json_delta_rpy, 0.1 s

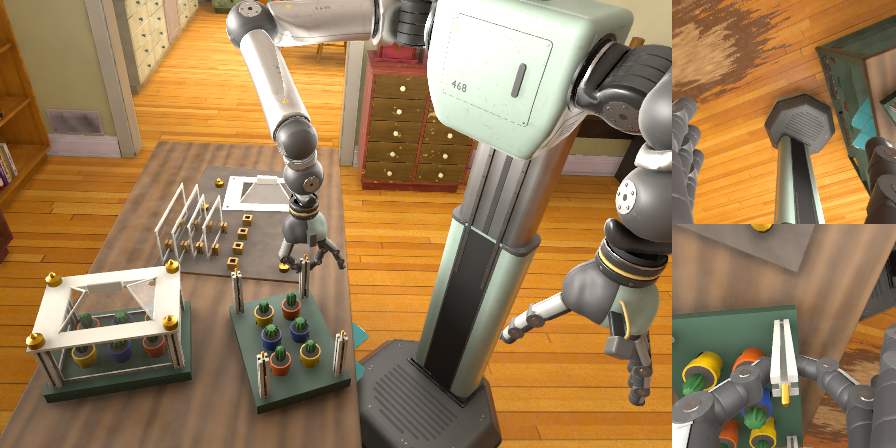R 432 -150 126, -2 2 -100, -94 35 3, 10, tips 0 -15 143, 23 84 143, 0 13 145, -23 79 144. L 448 383 377, -1 0 -100, 40 -92 0, 126, tips 0 76 145, 23 -74 147, 0 -74 147, -23 -74 147. Base. Camera 931 440 847, -56 -56 -61, -74 67 6

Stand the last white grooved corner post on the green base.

{"right": {"position": {"x": 0.0, "y": 0.1, "z": -2.4}, "grip": 0.00}, "left": {"position": {"x": -0.5, "y": 0.0, "z": 0.2}}}
